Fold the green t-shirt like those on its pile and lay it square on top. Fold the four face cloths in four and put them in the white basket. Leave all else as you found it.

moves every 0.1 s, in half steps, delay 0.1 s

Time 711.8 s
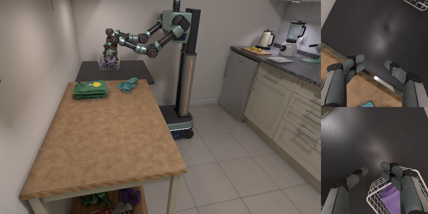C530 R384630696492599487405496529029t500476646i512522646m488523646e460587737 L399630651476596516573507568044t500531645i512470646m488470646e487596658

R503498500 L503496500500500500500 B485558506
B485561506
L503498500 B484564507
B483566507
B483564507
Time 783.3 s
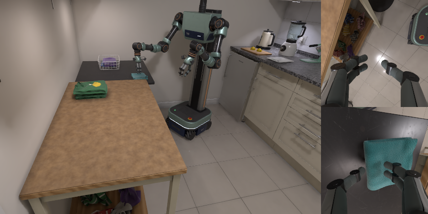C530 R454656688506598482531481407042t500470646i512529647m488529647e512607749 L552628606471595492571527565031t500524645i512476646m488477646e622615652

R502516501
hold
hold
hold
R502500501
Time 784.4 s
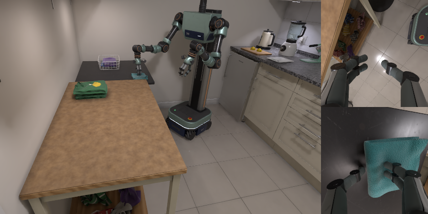C530 R454661688506598482531480407041t500470646i512529647m488529646e512607749 L552628606471595492571527565031t500524645i512476646m488477646e622615652

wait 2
Rt500504500i500496500m500496500
R502500501497500498500t500505500i500495500m500495500
R503502500492500497500t500505500i500495500
R503502500491500499500t500505500i500495500m500495500
R502502501491500499500t500505500i500495500m500495500
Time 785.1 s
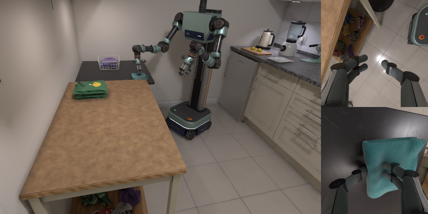C530 R454661688508597478531476408033t500475646i512525647m488525646e512607750 L552628606471595492571527565031t500524645i512476646m488477646e622615652

R502504501492500497500t500505500i500495500
R502504501491500496500t500505500i500495500m500495500
R502504501491500496500t500505500i500494500m500495500
R503504500491500496500t500505500i500494500m500495500
R501506498492502497500t500505500i500494500m500495500
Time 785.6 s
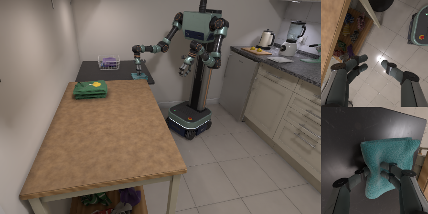C530 R455661687511595469531468410022t500481645i512521647m488521647e511608753 L552628606471595492571527565031t500524645i512476646m488477646e622615652

R502504501492502497500t500505500i500493499m500494500
R502504501494500498500t500505500i500493499m500494500
Rt500500499i500492499m500493499
Ri500497499m500492499
Rt500507497i500493497m500493497
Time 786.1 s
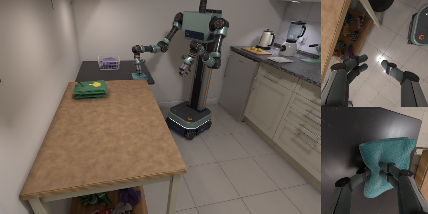C530 R455661686512593465530463412017t500483646i512518648m488518648e511608755 L552628606471595492571527565031t500524645i512476646m488477646e622615652

Rt500518493i500486494m500486494
Rt500527487i500479490m500479490
Rt500528485i500477490m500478490
Rt500526486i500479491
hold
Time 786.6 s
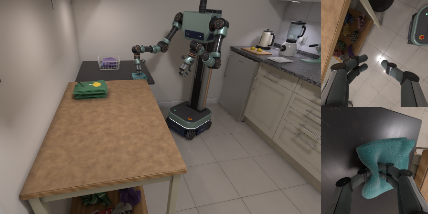C530 R455661686512593464530463412009t500488644i512513645m488515646e511608755 L552628606471595492571527565031t500524645i512476646m488477646e622615652

hold
R503490502500500500500
R503476500499500502500
R504460495496498502500
R505448489493492502500
R506444482493488502500
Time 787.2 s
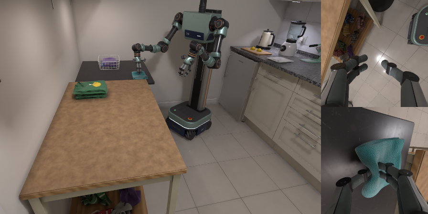C530 R455656685512592463531461413008t500488644i512513645m488514646e511609756 L552628606471595492571527565031t500524645i512476646m488477646e622615652

R506444475493486502500
R507446470493484502500
R506448468493482502500
R505450466492482501500
R505454466493484500500
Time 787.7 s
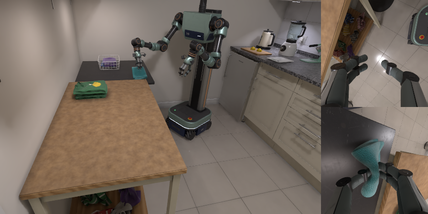C530 R456641677515590459544456421008t500488644i512513645m488514646e509606751 L552628606471595492571527565031t500524645i512476646m488477646e622615652

R504454464496484499500
R504454461496484499500
R501458461494484501500
R501462461496484499500
R502468467497488500500
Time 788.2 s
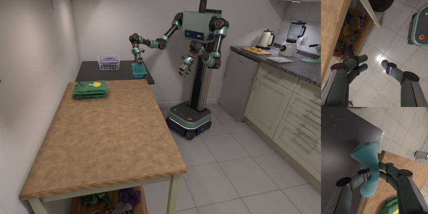C530 R457630667522588457555453431008t500488644i512513645m488514646e505598742 L552628606471595492571527565031t500524645i512476646m488477646e622615652

R500476476497492500500
R501486488
hold
hold
hold
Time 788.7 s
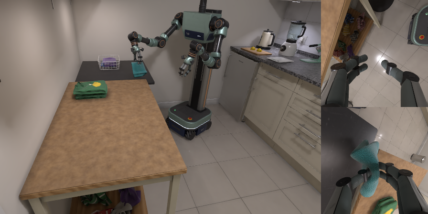C530 R457626662524587457558452434008t500488644i512513646m488514646e503593737 L552628606471595492571527565031t500524645i512476646m488477646e622615652

hold
hold
hold
hold
hold
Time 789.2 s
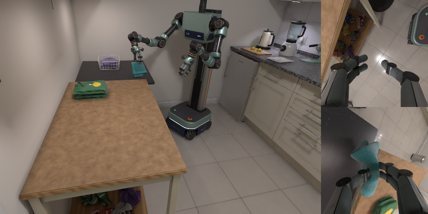C530 R457626662524587457558452434008t500488644i512513646m488514646e503593737 L552628606471595492571527565031t500524645i512476646m488477646e622615652

hold
hold
hold
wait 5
B505498494
B515495483
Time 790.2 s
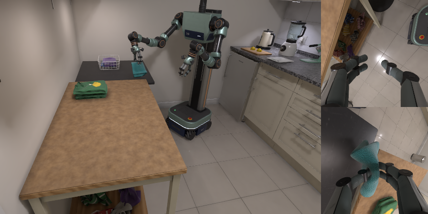C530 R457626662524587457558452434008t500488644i512513646m488514646e503593737 L552628606471595492571527565031t500524645i512476646m488477646e622615652

B526490469
B536486458
B545482447
B552479440
B555477435
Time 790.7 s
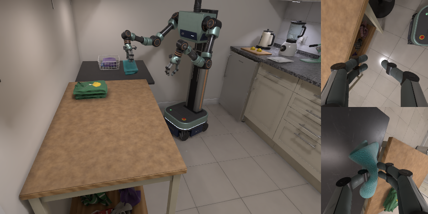C530 R433626676518587455549452427008t500488644i512513645m488514646e487593744 L520628608470595496579527555031t500524645i512476646m488477646e595614645

B556476433
B555476433
B550478439
B547480443
B539484453
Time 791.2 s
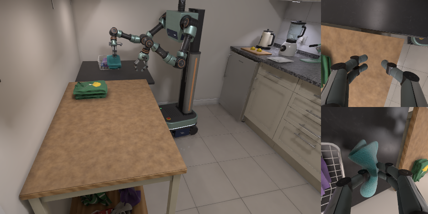C530 R390626713507587451529452418008t500488644i512512645m488514646e461593765 L458628625470595504590527534031t500524645i512476646m488477646e540615642

B531488463
B520492475
B509497488
hold
hold
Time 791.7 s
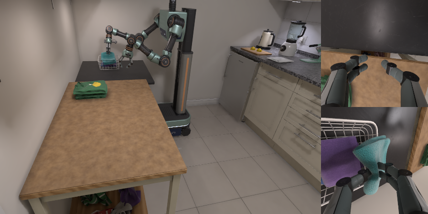C530 R373626734501587450519451415007t500488644i512512645m488514646e450594778 L429628640471595507594527522031t500524645i512476646m488477646e514615646

hold
hold
hold
hold
hold
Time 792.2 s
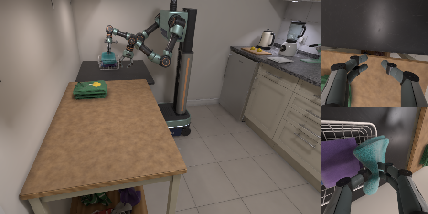C530 R374626734501587451519452415007t500488644i512512645m488514646e450593777 L430628639471595507594527522031t500524645i512476646m488477646e514615645

hold
hold
hold
hold
hold
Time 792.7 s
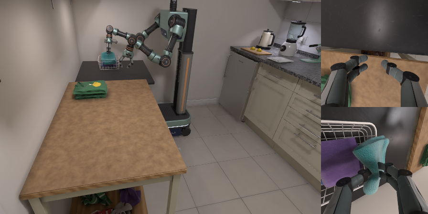C530 R374626734501587451519452415007t500488644i512512645m488514646e450593777 L430628639471595507594527522031t500524645i512476646m488477646e514615645

hold
R501498508
R497498518
R494500528
R492500534
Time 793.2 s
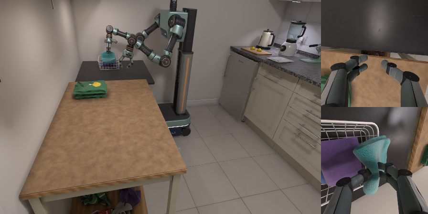C530 R373626736501587451519452415007t500488644i512512645m488514646e450593778 L430628639471595507594527522031t500524645i512476646m488477646e514615645

R493502537
R493504537
R495510534502500501500
R495518531
R496522529502500501500
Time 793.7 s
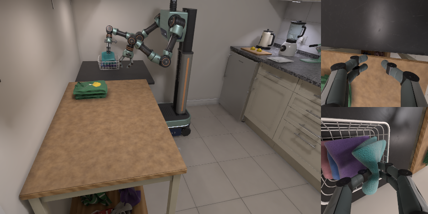C530 R371628746501587451520452414007t500488644i512512645m488514646e448592784 L430628639471595507594527522031t500524645i512476646m488477646e514615645

R497522528502500501500
R497524528504500501500
R496526526
R497526525504500501500
R497526525506502502500
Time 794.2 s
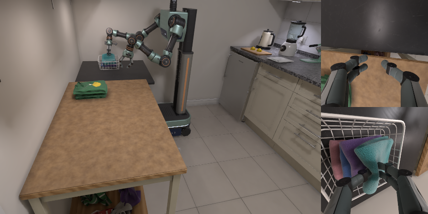C530 R369636753501588453520454413007t500488644i512512645m488514646e448592788 L430628639471595507594527522031t500524645i512476646m488477646e514615645

R496528522506502502500m500480492
R497528520506500502500
R498520516506500502500
R501514513
R502508507
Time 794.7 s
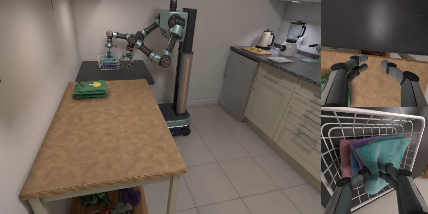C530 R368643758499591458521459411007t500488644i512512645m488514645e448592789 L430628639471595507594527522031t500524645i512476646m488477646e514615645

R503502502502500501500
hold
hold
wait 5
R502500501t500522488i500485493m500483493
R502502501t500507495i500497498m500495497
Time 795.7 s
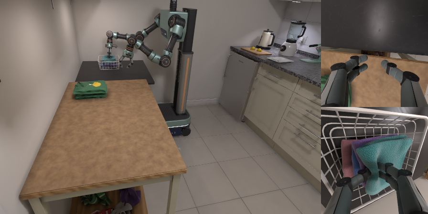C530 R368644759499591458521459411007t500488644i512512645m488514645e448592789 L430628639471595507594527522031t500524645i512476646m488477646e514615645

R503504502503500500500t500488500i500513501m500511500
R503506502504500501500t500481501i500519502m500517501
R504504501506500502500t500480501i500519501m500518501
R504502501508500503500t500484501i500516501m500515501
R503500500509500501500t500489500i500512500m500507500
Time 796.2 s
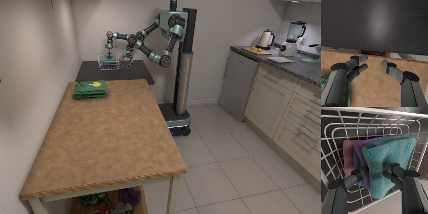C530 R368645759498592462521463410042t500470645i512529646m488529646e449592788 L430628639471595507594527522031t500524645i512476646m488477646e514615645

R503500500509500501500t500498500m500501500
R503498500510500503500t500503500m500498500
R503498500510500503500
R503500500510500503500i500500501m500498501
R502500501510500503500i500498501m500498501
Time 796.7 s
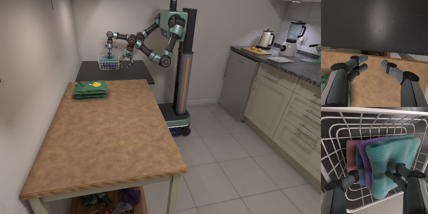C530 R368646760496595470522472407051t500467645i512537646m488532646e450594786 L430628639471595507594527522031t500524645i512476646m488477646e514615645

R503498500509500501500i500497501
R503498500506500502500i500496500m500497500
Ri500496500
Ri500496500
Ri500496500
Ri500496500
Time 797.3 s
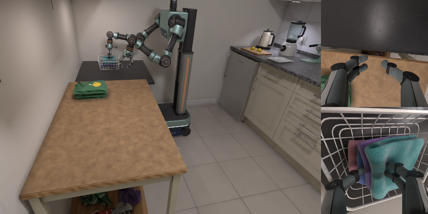C530 R368646760495597475522477405047t500467645i512533647m488530647e450594784 L430628639471595507594527522031t500524645i512476646m488477646e514615645

Ri500496500
Ri500496499
Rm500500499
Ri500496499
hold
Ri500497500
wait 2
R502488504503500500500
R501474506506500502500m500501501
R501458506508500503500
R503448502509500501500
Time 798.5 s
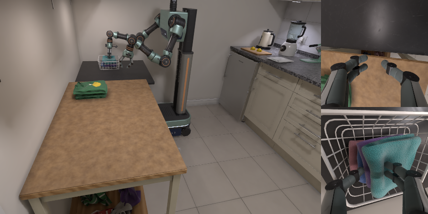C530 R368643760495597478522479405045t500467645i512530647m488531646e450594784 L430628639471595507594527522031t500524645i512476646m488477646e514615645

R502442497509500501500i500501500
R503442492506500502500i500502500
R503456492
R503468492502500501500
R504482495i500501500
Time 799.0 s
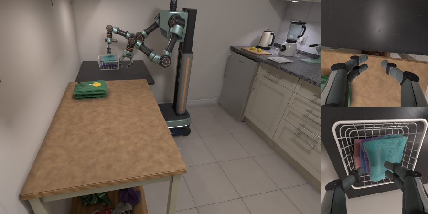C530 R368630760493598483522485404046t500467645i512530647m488531647e449592782 L430628639471595507594527522031t500524645i512476646m488477646e514615645

hold
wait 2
R502498501t500499500i500501500m500501500 Lt500501500i500499500m500499500
R502494501t500491500i500510500m500509500 Lt500510500i500491500m500490500
R502490501t500483500i500518500m500517500 L500496500t500518500i500482500m500482500
R502486501t500476500i500525500m500524500 Lt500525500i500475500m500475500
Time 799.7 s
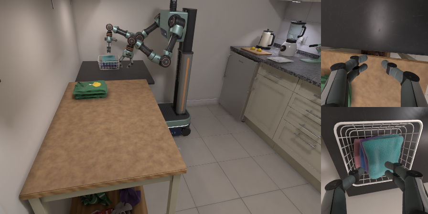C530 R368627759493598484522486404049t500466645i512532647m488533647e448592781 L430628639471595507594527522034t500526645i512475647m488475646e514615645

R502482501t500474500i500526500m500526500 L498494499t500527500i500472500m500472500
R502480501t500472500i500524500m500524500 L498494499t500525500i500472500m500471500
R503480500t500480500i500515500 L498494499t500525500i500476500m500476500
R503482500t500489500i500512500m500512499 Lt500516500
R503482500t500496499i500507499 L497494500t500509500i500489499m500490499
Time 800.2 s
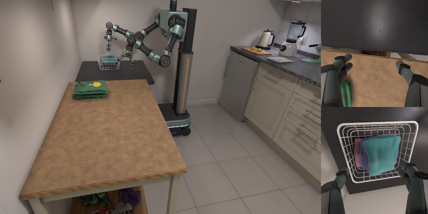C530 R368623759493598484522486404122t500428646i512567647m488567648e447591781 L430627639471595507594527522110t500563646i512437647m488436647e513614645

R502484501 Lt500506499
R502488501 L500496500
Lt500503499
hold
hold
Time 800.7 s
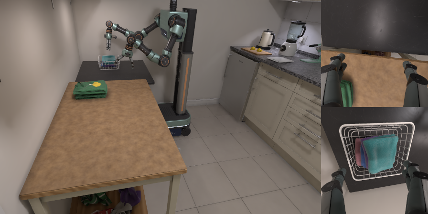C530 R368620759493598484522486404126t500424645i512574646m488574647e447590781 L429626638471595507594527522126t500575645i512426646m488426646e512614645

Rt500501500 B496500500
B485500500
B470500500
B456500500
B448500500
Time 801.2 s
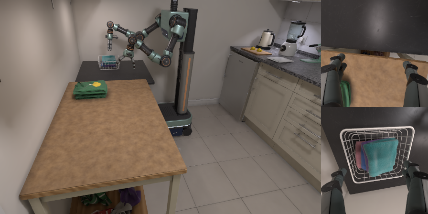C530 R373621760493599484522486404126t500425645i512574646m488574647e453590782 L434627640471596507594526522126t500575645i512426646m488426646e519614647

B444500501
B445500501
B455500500
B468500500
R494504498501500498500 B481500500
